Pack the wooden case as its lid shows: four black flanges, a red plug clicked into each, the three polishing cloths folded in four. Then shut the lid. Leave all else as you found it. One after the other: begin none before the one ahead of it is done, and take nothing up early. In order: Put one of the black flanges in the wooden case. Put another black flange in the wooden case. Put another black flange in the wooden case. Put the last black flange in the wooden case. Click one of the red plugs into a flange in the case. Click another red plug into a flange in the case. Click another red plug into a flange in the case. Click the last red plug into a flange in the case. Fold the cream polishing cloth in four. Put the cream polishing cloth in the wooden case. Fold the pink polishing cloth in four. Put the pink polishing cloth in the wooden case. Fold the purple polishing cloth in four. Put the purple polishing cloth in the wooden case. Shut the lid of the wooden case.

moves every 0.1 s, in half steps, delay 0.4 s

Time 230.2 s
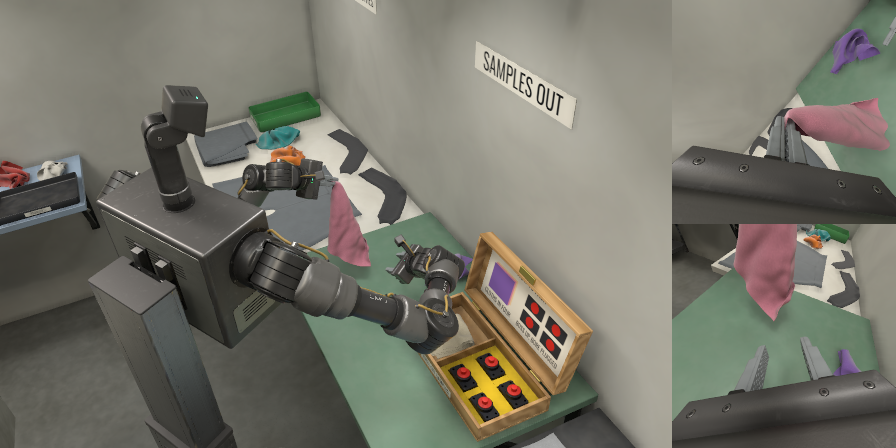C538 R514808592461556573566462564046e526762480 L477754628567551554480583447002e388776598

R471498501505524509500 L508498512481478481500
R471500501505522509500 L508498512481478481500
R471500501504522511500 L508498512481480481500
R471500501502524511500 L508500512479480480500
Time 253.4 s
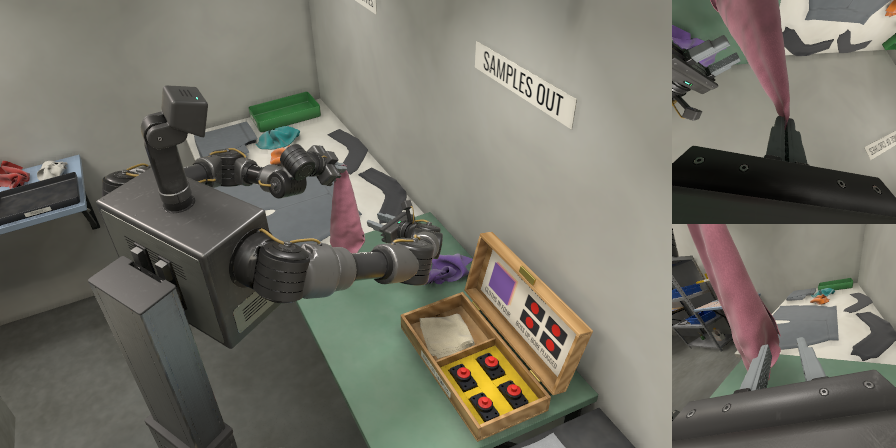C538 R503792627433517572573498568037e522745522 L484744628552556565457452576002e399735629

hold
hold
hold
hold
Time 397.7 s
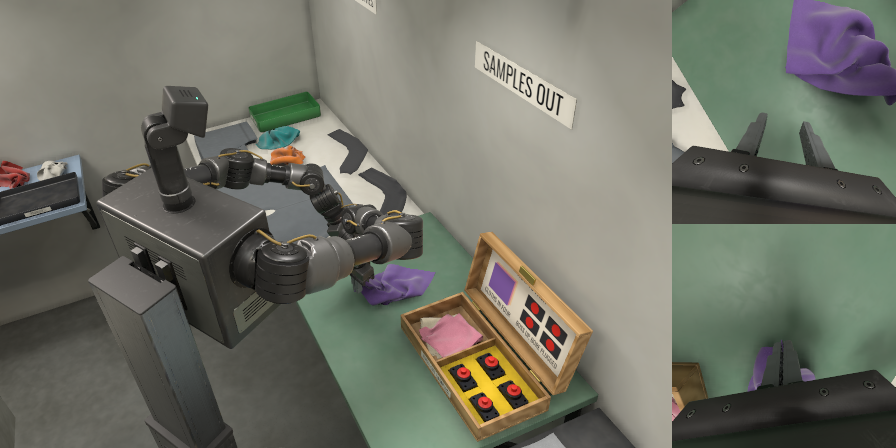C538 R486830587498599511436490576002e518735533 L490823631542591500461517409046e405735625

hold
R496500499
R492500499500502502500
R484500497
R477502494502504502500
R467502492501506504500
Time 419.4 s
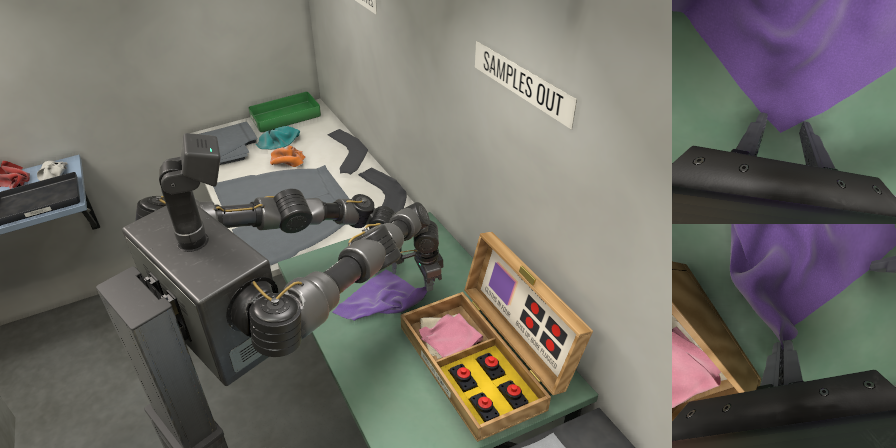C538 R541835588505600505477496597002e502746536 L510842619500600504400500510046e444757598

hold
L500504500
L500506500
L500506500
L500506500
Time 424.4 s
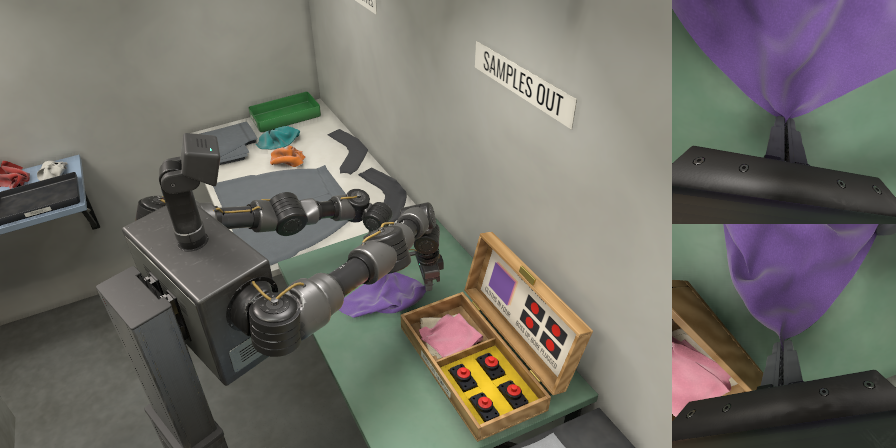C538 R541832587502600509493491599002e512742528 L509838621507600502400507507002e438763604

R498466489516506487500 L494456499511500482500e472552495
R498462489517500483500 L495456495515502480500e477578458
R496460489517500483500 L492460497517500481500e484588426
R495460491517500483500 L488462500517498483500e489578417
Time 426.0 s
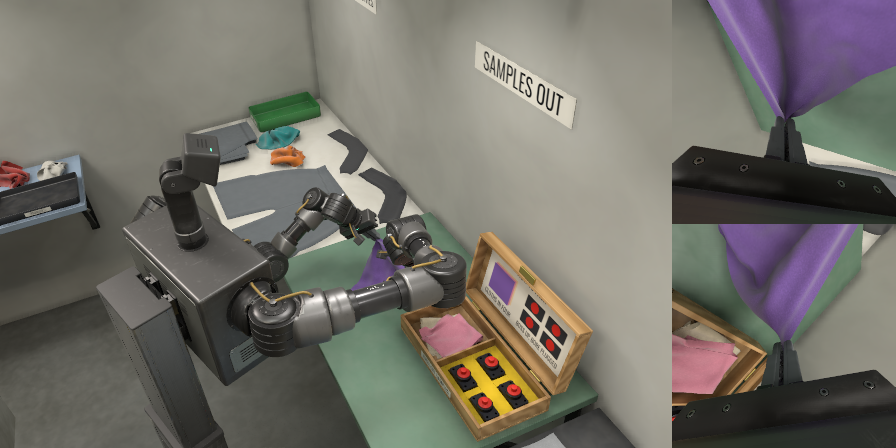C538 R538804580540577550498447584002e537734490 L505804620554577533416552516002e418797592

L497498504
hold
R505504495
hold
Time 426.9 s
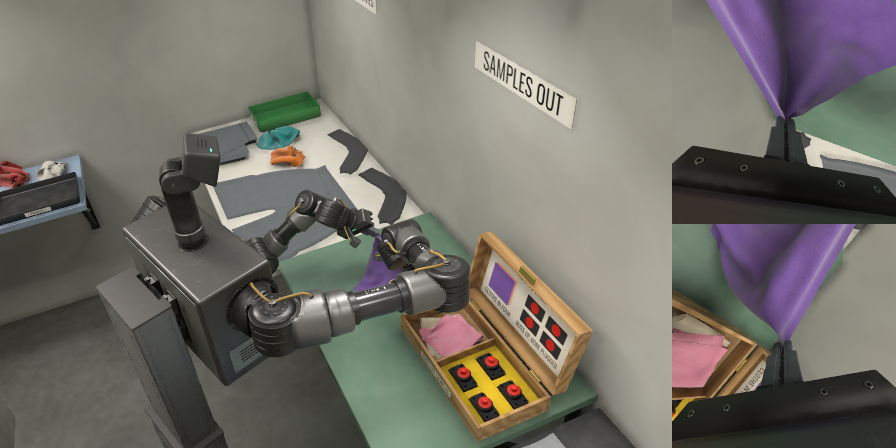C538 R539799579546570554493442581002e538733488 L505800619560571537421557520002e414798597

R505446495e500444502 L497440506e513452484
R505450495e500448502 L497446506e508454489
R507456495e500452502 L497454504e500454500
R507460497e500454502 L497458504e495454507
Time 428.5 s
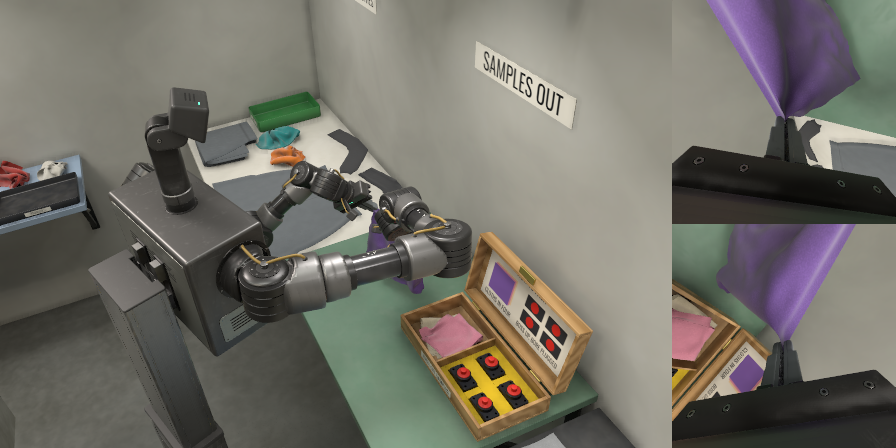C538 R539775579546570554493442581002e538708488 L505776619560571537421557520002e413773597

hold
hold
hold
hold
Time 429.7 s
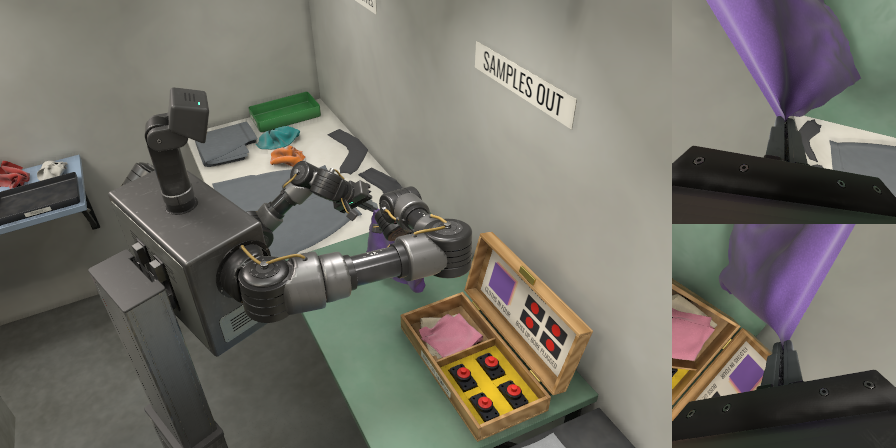C538 R539774579546570554493442581002e538708488 L505775619560571537421557520002e413773597

B500500505
B500500519
L495500507 B500500537
R502504500 L492502511500498500500 B500500550
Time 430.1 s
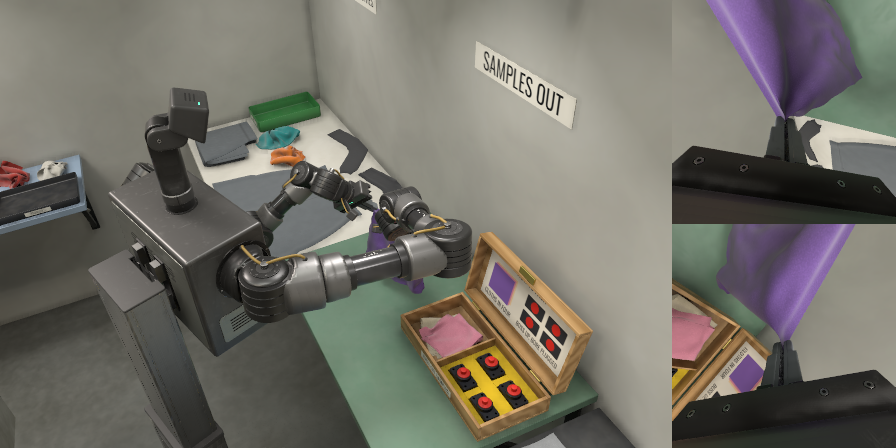C538 R539774579546570554493442581002e538708488 L505775619560571537421557520002e413773597

R499504504 B500500553
B500500547
B500500531
R510502489 L500498498
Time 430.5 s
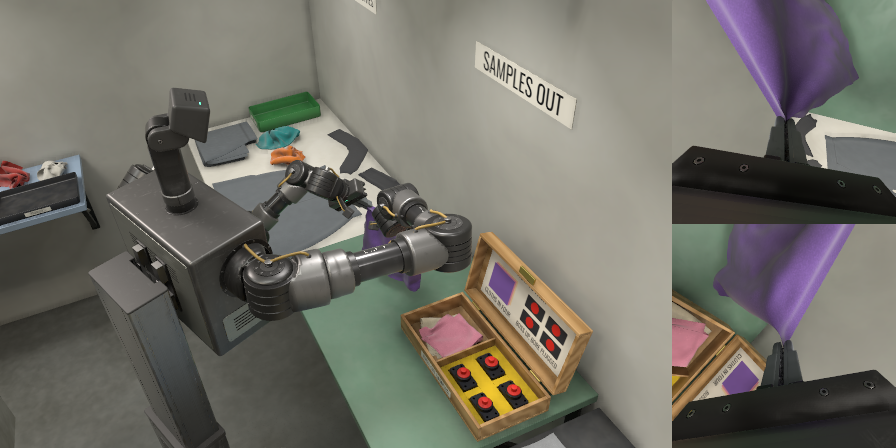C538 R533774589541570558487442580002e538708502 L496775626557571541419557514002e404773599

R514502486 L505498497
hold
R509504495
hold
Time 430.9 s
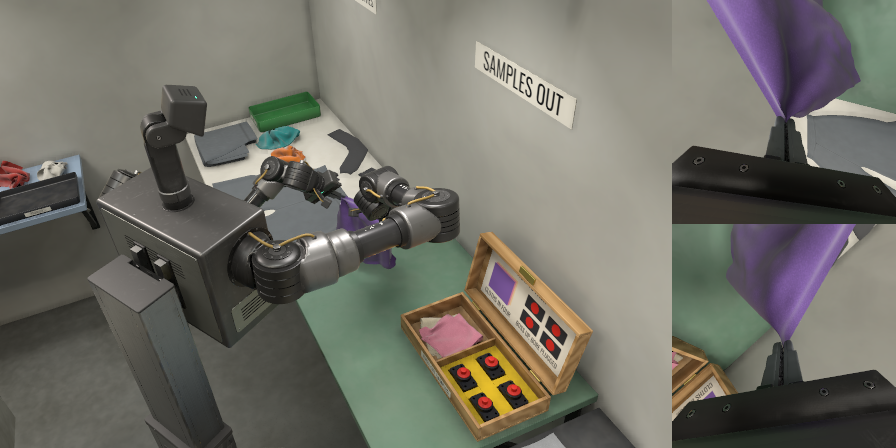C538 R520774607535571562477442578002e537708517 L478776639553570548419558504002e394773600

hold
hold
L498500502
hold
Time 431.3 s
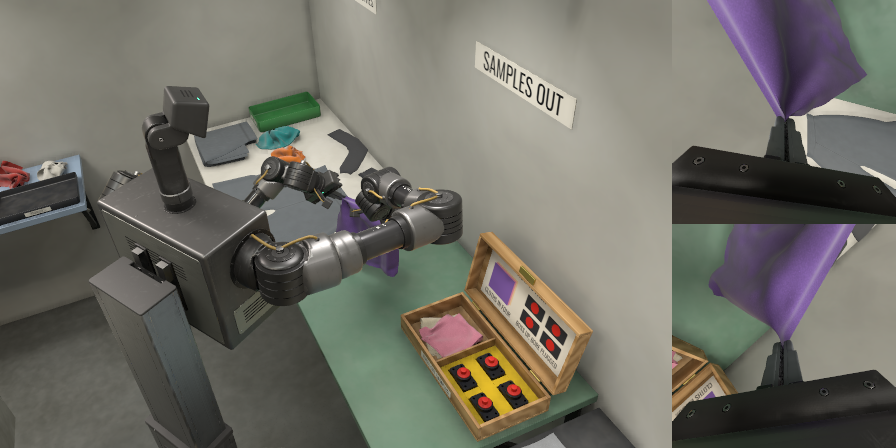C538 R521774605534570562478442578002e537708516 L480775638552571548418558505002e394773600

hold
R498500502500500500500 L498500502500500500500
L498500502
hold
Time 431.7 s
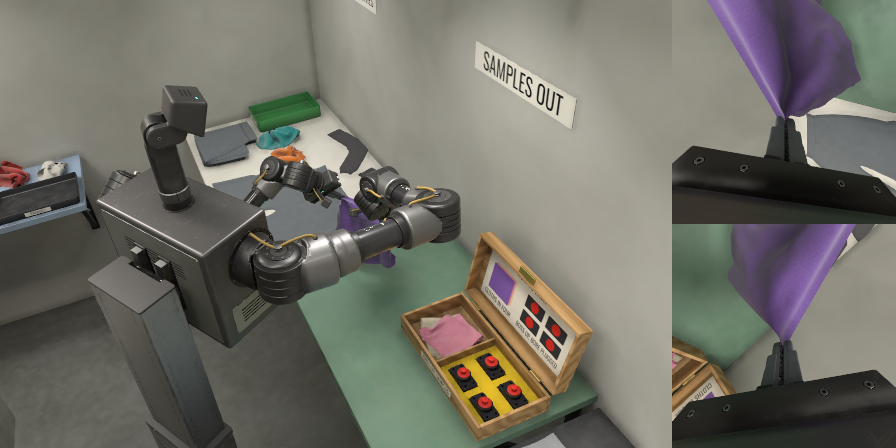C538 R521774605535570562478442578002e537708516 L480775638553571548418558505002e394773600

hold
R505502497
hold
hold
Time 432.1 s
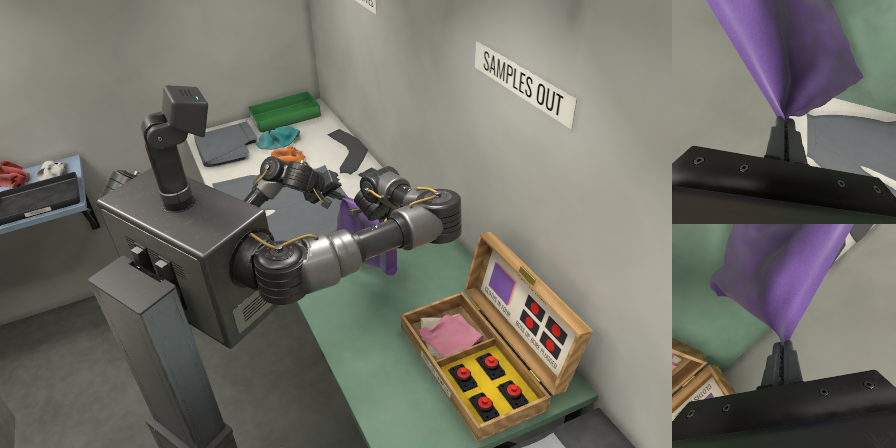C538 R521774606534570563478441578002e537708516 L480775638553570547419558505002e394773600

hold
hold
hold
hold
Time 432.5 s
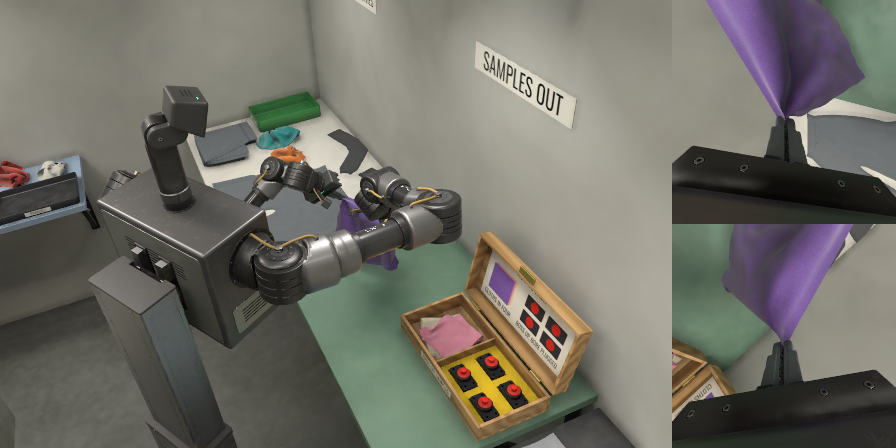C538 R521774605534570563478441578002e538708516 L480775638553570547419558505002e394773600

hold
hold
hold
hold
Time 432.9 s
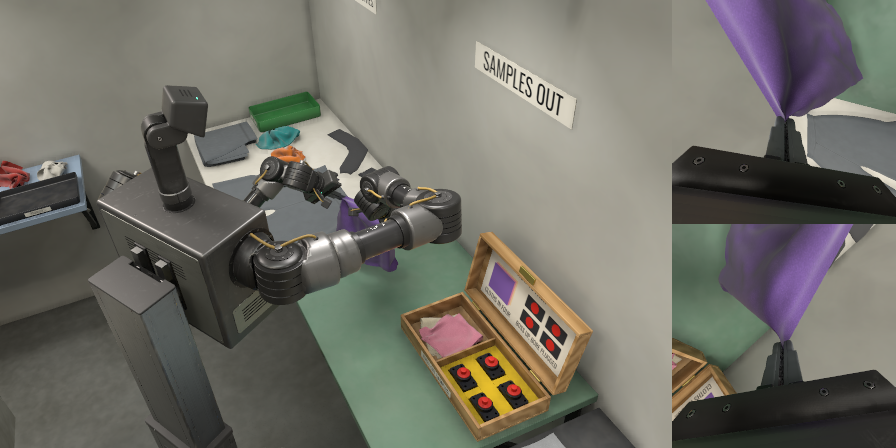C538 R521774605534570563478441578002e538708516 L480775638553570547419558505002e394773600

hold
hold
hold
hold
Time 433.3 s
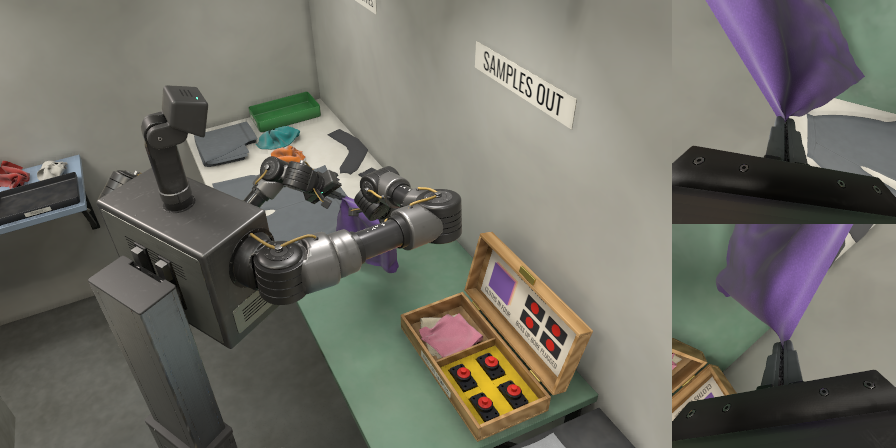C538 R521774605534570563478441578002e538708516 L480775638553570547419558505002e394773600

hold
hold
hold
hold
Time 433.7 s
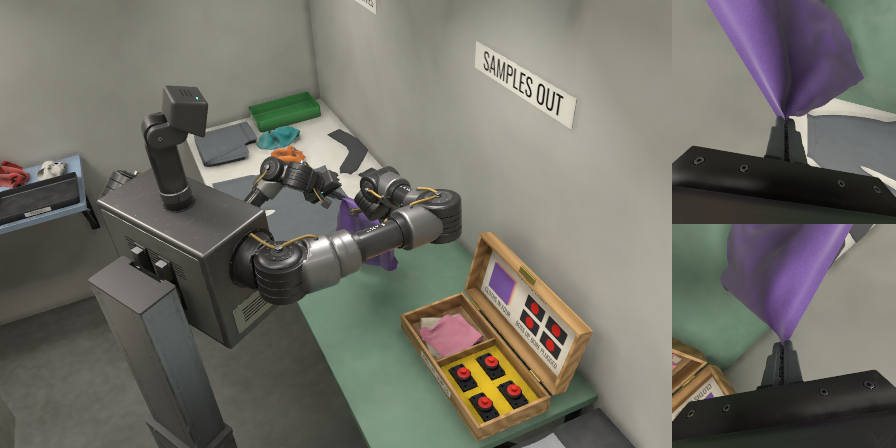C538 R521774605534570563478441578002e538708516 L480775638553570547419558505002e394773600

hold
hold
hold
hold
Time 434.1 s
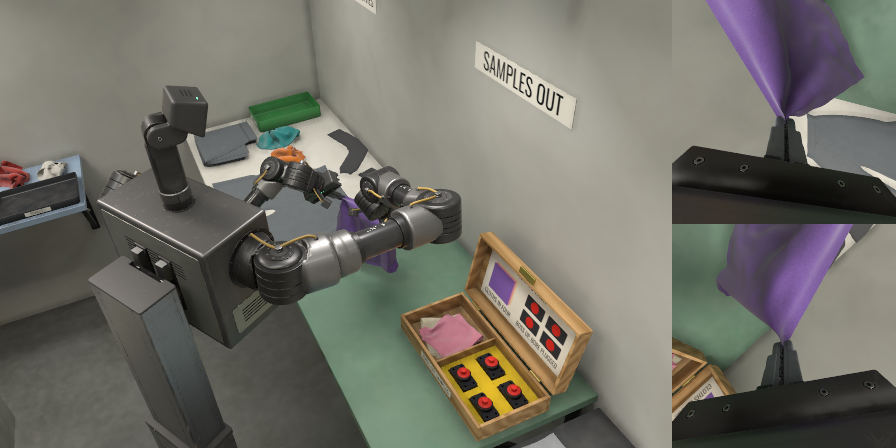C538 R521774605534570563478441578002e538708516 L480775638553570547419558505002e394773600

hold
hold
hold
hold
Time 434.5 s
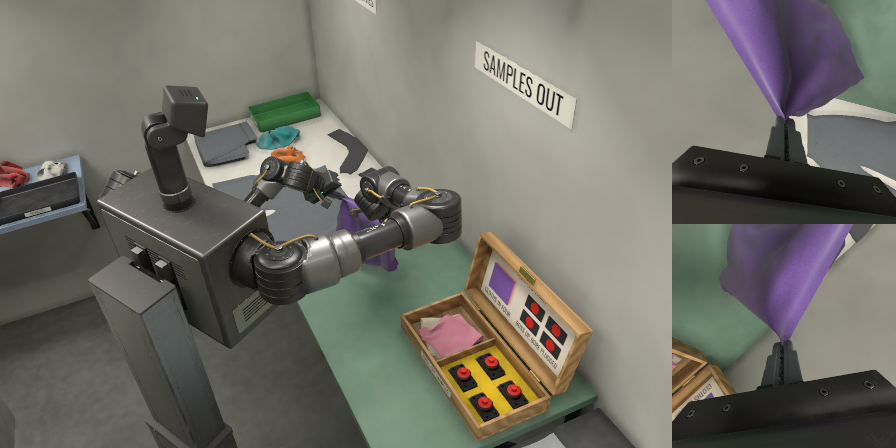C538 R521774605534570563478441578002e538708516 L480775638553570547419558505002e394773600

hold
hold
hold
hold
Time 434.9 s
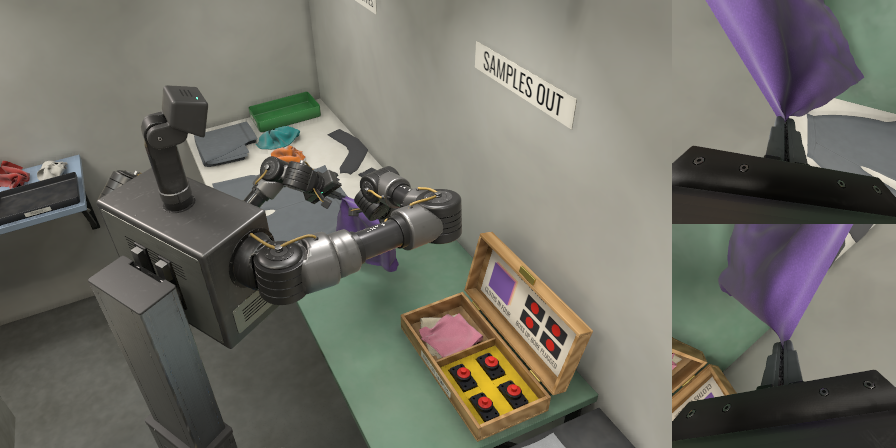C538 R521774605534570563478441578002e538708516 L480775638553570547419558505002e394773600

R504506501 L500502502
R506510501 L504506503
R508514503 L508510503
R510520504 L509514506
R511526508498500498500 L513520506
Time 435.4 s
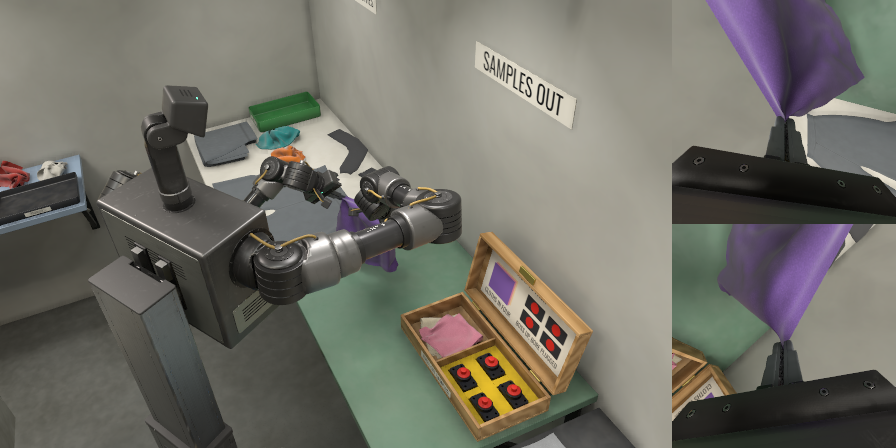C538 R521774606534570563478441578002e538708516 L480775638553570547419558505002e394773600

R513530508 L517526507
R507532505496500497500 L514528502
R502532498496500499500 L505528495498498502500
R492530487496500501500 L494528485
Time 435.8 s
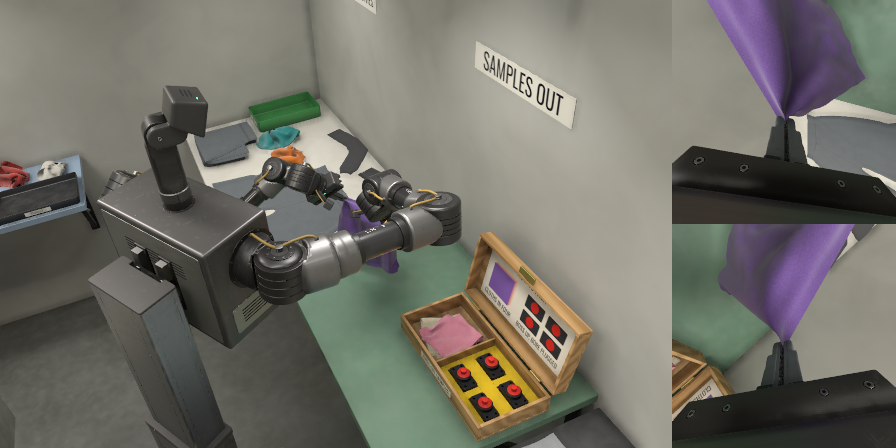C538 R522777606535570562478441578002e537710516 L482778638552570548418558505002e391770606

R484530475495500503500 L486528475495500503500
R479528468495500505500 L479528470495500505500
R477528468495500505500 L477528468493500505500
R477528468493500505500 L477528470493500505500
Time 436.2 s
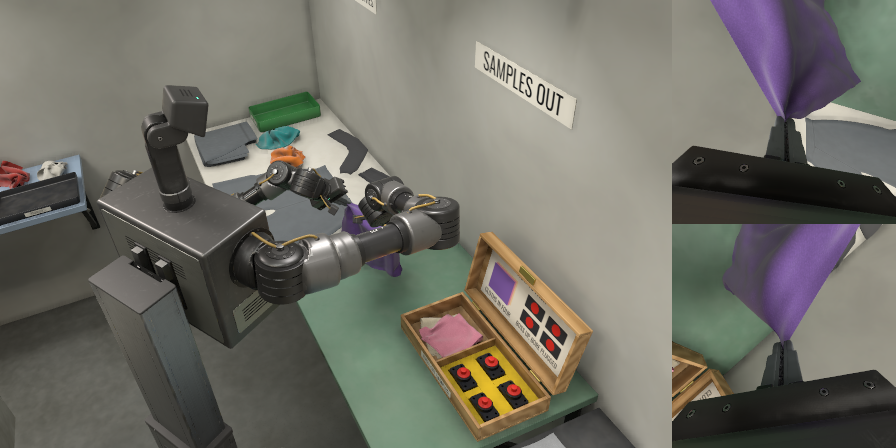C538 R523784606535572560478444580002e537714516 L484784638551571548418557504002e388769610

R477528470493500503500e498508502 L477528470493500505500
R477528470493500503500e498506502 L477528470495498505500
R475528469493500505500 L477530468495498505500
R475528469493500505500 L475528467495500505500
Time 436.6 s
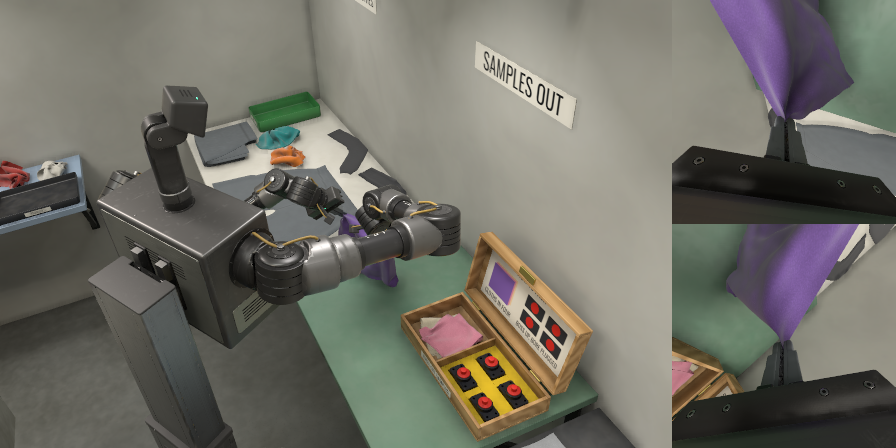C538 R518790599532575557480446582002e537717515 L478790630549575544416554501002e387775603

R477528468493500505500 L475528467493500505500
R477528468495500505500 L477528470493500505500
R477528468495500505500 L477528470495500505500
R475528469495500503500 L477528470495498505500
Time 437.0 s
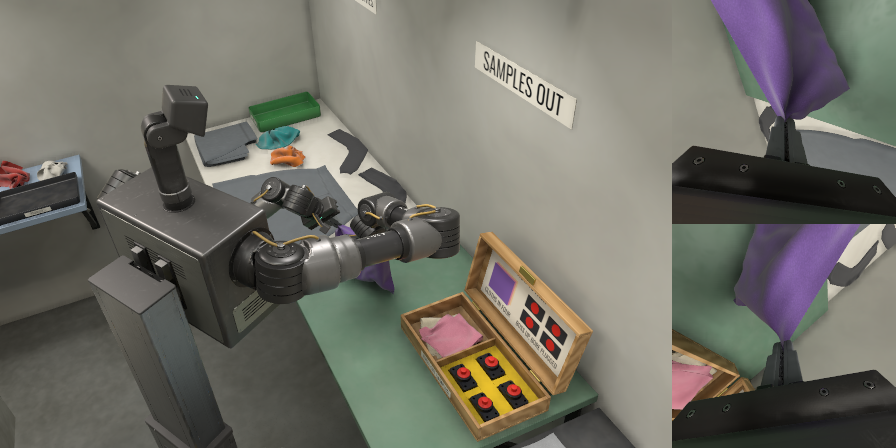C538 R513796594530578554482449584002e537720514 L474796625547578541414551499002e385780595

R475526469493500503500 L477528470495498503500
R475526469495500503500 L475528469495500503500
R475528469495500505500 L475528469495500505500
R475530467495500505500 L475526467493500505500
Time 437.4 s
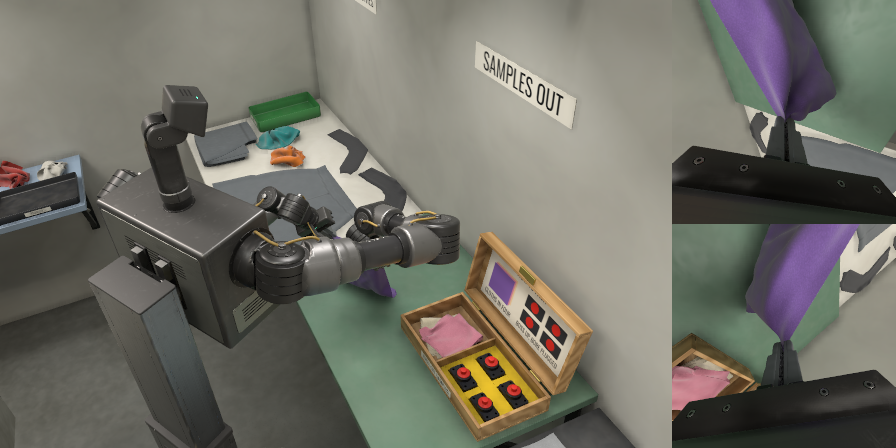C538 R509801587528581551483451586002e536723513 L469801618544581538413548497002e383785586

R477526468493500503500e497512504 L477526468495500503500
R477526468493500503500e495514503 L477528470495500503500
R476526472495500503500e496514501 L474528471495500505500
R474528471495500505500 L474526471493500505500
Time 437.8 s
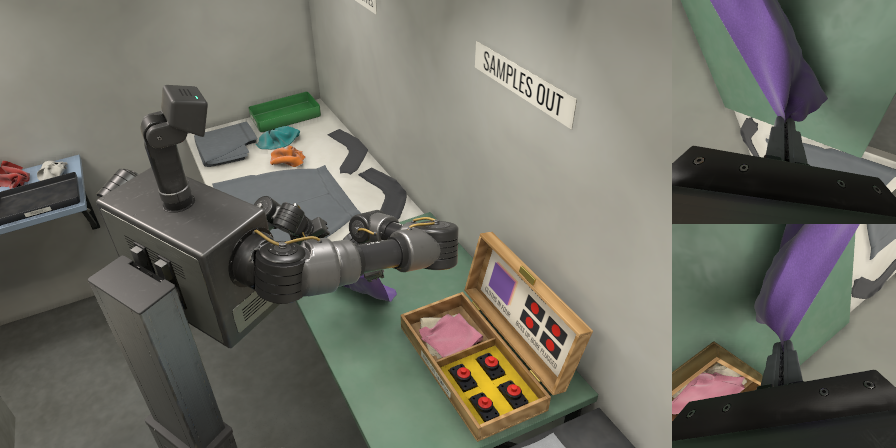C538 R503807581525584548485454587002e536727512 L464807612542584535411546496002e380788579

R476526472495500505500 L477526470495498505500
R482520475495500503500 L482522475497498504500
R485516479496500501500 L485516481497500504500
R490512488 L488512488
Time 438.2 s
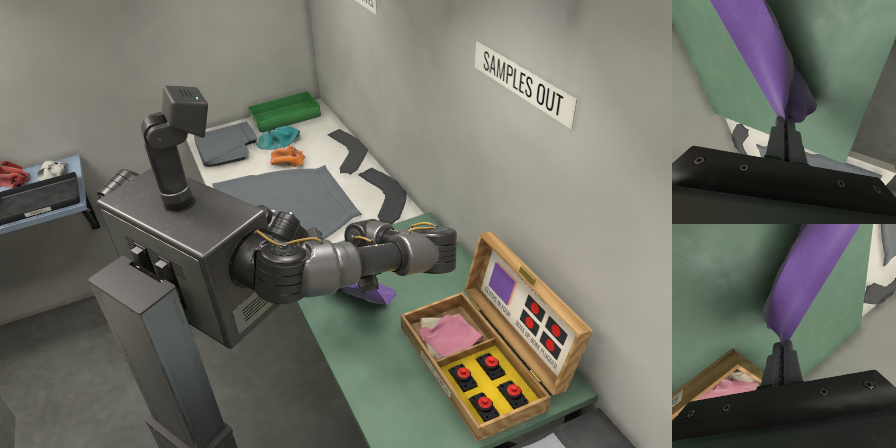C538 R498813574523586545486457589002e535730513 L459813606539586532410543494002e377792572

R493508493498500502500 L493508493
L496504497
L500502498498500500500
L500500498
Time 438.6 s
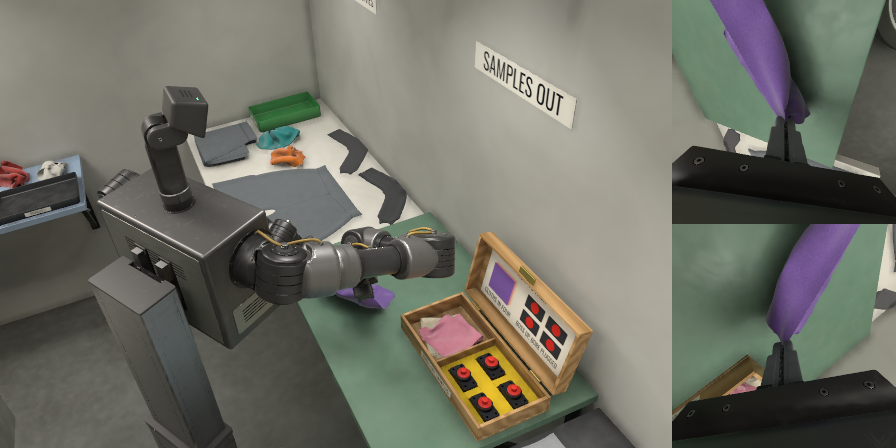C538 R495816570521588543486459590002e534733512 L456816601537588530409541493002e374793570

hold
hold
hold
hold
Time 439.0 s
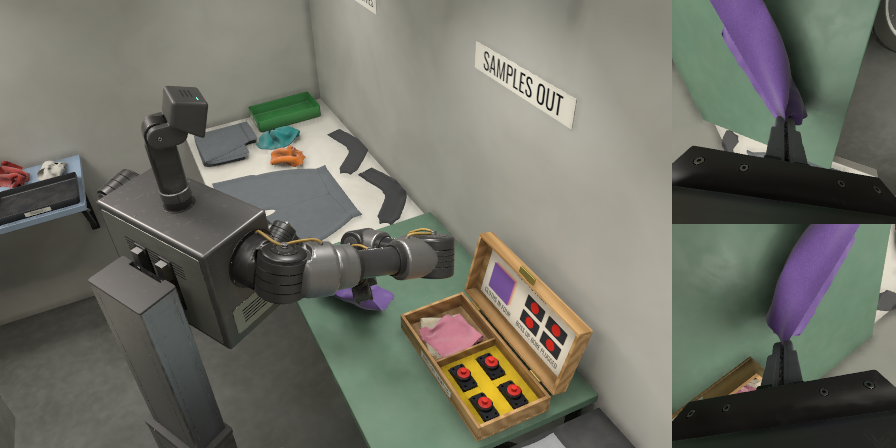C538 R495817570521588543487459590002e534733512 L456817601537588529409541493002e373793569

hold
R502502502 L502500502
R501502504 L501502504500498502500
R505504509498500502500 L502504511498498502500
R508504513495500503500 L506506515495498503500
R511506520493498505500 L509506520493498505500
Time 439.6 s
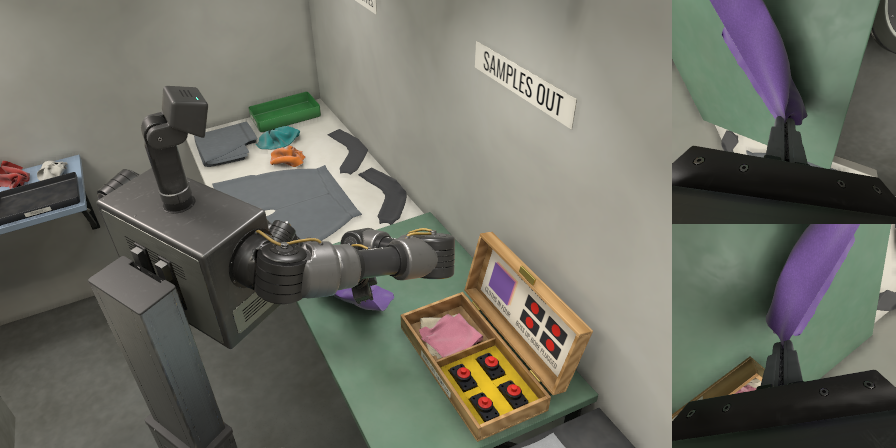C538 R495817570521588543487459590002e534733512 L456817601537588529409541493002e373793569

R514510525491498505500 L511508522493498505500
R516512527491498505500 L510510524493498505500
R516512527491498505500 L510510524491496507500
R514512525491498505500 L508514524491496507500
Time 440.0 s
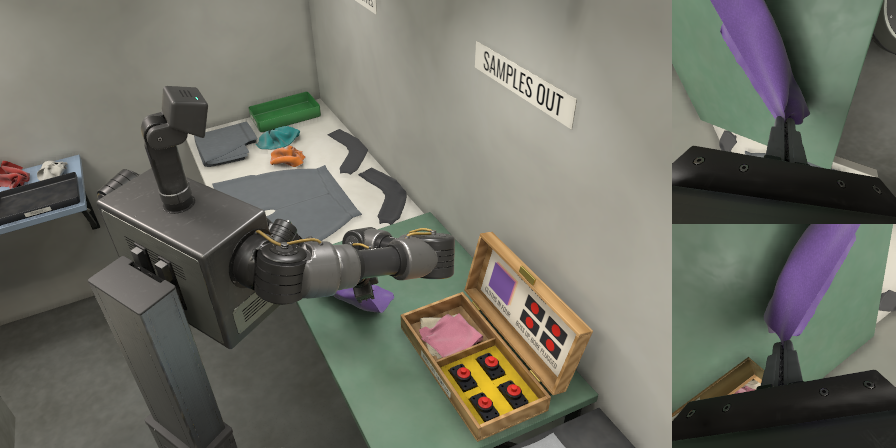C538 R496818572519589541487461591002e534733513 L456818604536589528408539491002e377792568

R514514523493500505500 L511514522493498507500
R515516521493500505500 L509516522495498507500
R513518518491500505500 L509518520493498507500
R513518518491500505500 L509520520493498507500
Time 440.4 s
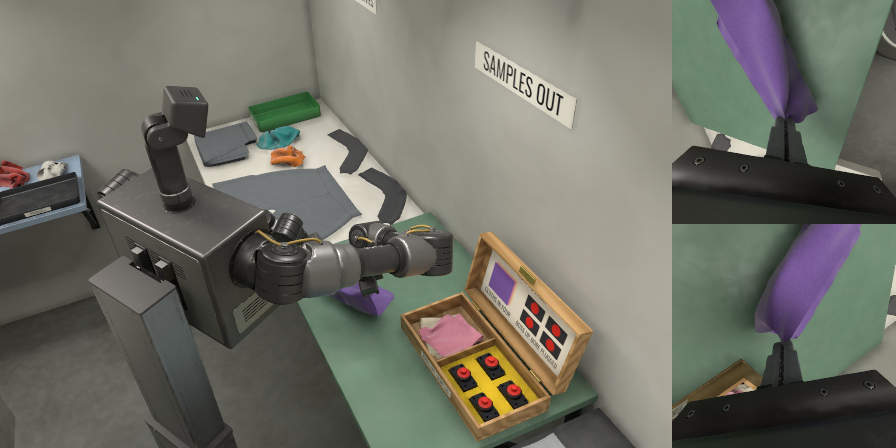C538 R499820578516592535487466593002e532732515 L459820608531592522407535487002e383790569

R513520518491500505500 L509518520493498507500
R515520519491500505500 L509518520493498507500
R513518516491498505500 L509518518493498507500
R512518514491498505500 L507518517493498507500
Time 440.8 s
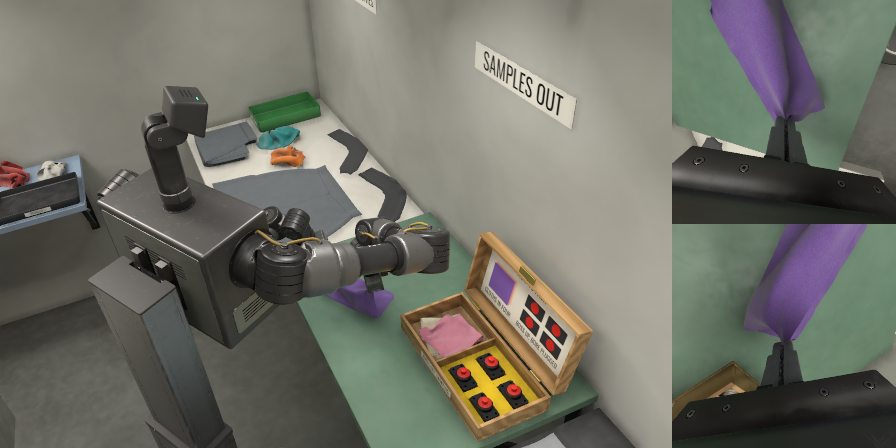C538 R502824582512595530487471595002e531733518 L461824612527595518406530485002e386788574

R512518512491500505500 L506518515493498507500
R510518512491502505500 L506516515495498507500
R511518510491502505500 L506518513495500507500
R509518508491500505500 L506518513495500507500
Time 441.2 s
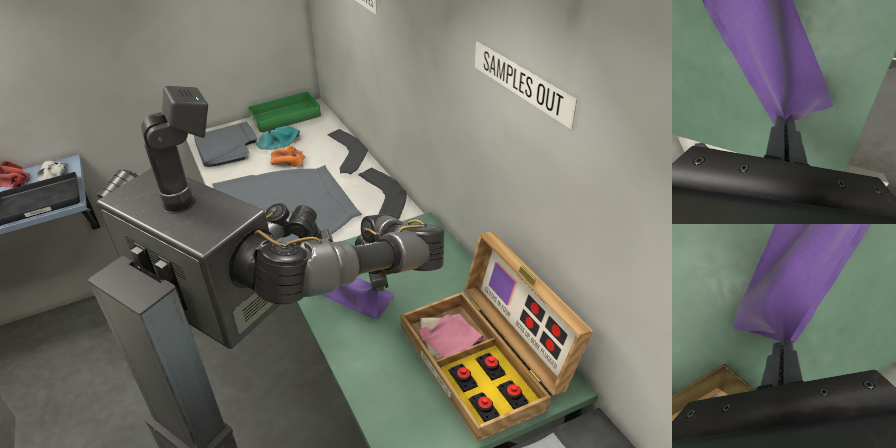C538 R505828586508597525488476596002e528734522 L463828616522597513405524482002e390785580

R509518508491500503500 L504518511493500507500
R509518506491500503500 L504516511495500507500
R509516506491500503500 L502514511495500507500
R509514506491500503500 L502512511495498505500
